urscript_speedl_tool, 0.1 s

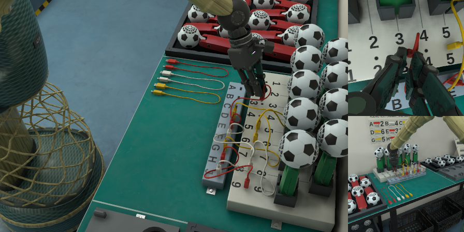R 200 789 846, 31 91 -27, -65 0 -76, 11. Camera 889, -4 73 69, 100 5 0

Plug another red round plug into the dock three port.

speedl(in_tool([-0.006, -0.015, 0.010, 0.00, 0.00, 0.00]), a=5)
rq_move(254)
